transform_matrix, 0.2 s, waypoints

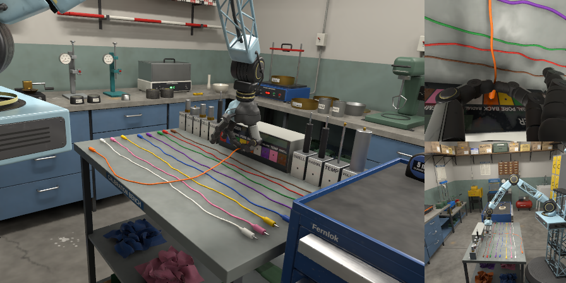R 785 -80 895, 13 9 -99, 6 99 10, 0, tips 0 -15 159, 30 104 172, 0 8 160, -30 104 172. Base. Camera -106 -686 1242, 74 61 -29, 65 -76 6
matrix: -0.989 0.059 0.133 0.785 0.072 0.993 0.095 -0.080 -0.126 0.103 -0.987 0.895; gripper: 0.000; thumb: 0.000 -0.015 0.159; index: 0.030 0.104 0.172; middle: 0.000 0.008 0.160; ring: -0.030 0.104 0.172
base: 0.000 0.000 0.000

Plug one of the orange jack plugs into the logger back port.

matrix: -0.988 0.058 0.140 0.786 0.072 0.993 0.097 -0.080 -0.134 0.105 -0.985 0.897; thumb: 0.000 -0.011 0.157; index: 0.030 0.103 0.172; middle: 0.000 0.003 0.157
